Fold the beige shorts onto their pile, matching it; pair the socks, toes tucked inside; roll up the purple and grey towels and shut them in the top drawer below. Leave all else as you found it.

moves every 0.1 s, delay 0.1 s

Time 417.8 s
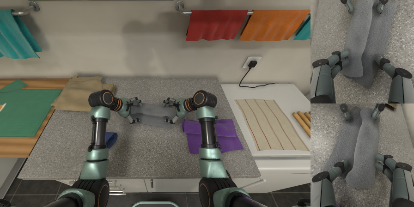C549 R516646363441575530498462592063t500459645i512539647m488539646e551625269 L480646362549580534502538408062t500541646i512461646m488461647e452626268 E500550

hold
Rt500496500i500505500m500504500 Lt500504500i500496500m500495500
R500496499t500489500i500511500m500511500 L500496498t500511500i500488500m500488500
R500492499 L500492499i500489500
R500488499i500507500 L500488499
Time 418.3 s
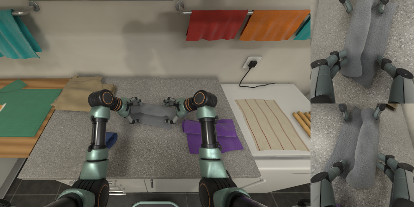C549 R516645363441575529498462593079t500451645i512547647m488547647e551625270 L480644362549580534502538408080t500549646i512452647m488452647e453626268 E500550

R500486499 L500486499
R500484499 L500484499
R500484499500500501500 L500483499
R500485499 L500484499
R500485499 L501485499
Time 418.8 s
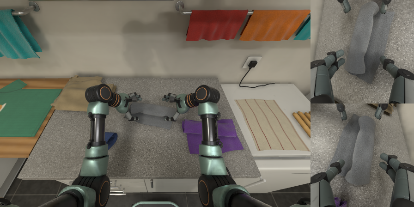C549 R516638363440575529498462593084t500449645i512550647m488550646e551624272 L480637362549580534502538408084t500551646i512450646m488450647e453625271 E500550

R500487499 L501488499
R500491499 L500491499
R500495499 L499495499
hold
hold
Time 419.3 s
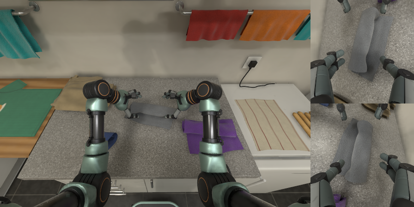C549 R516634363440575529498462593084t500449645i512550647m488550646e551624273 L480633362549580534502538408084t500551646i512450646m488450647e453624272 E500550

R500499499
R500498499 L501499499
R500494499e501495501 L501495499e500495501
R500487499e501487501 L500487499e499487501
R500479499e501480501 L500479499e499480501
R500474498e501477502 L500473498e499477502
R500472498e500476503 L500472498e500476503
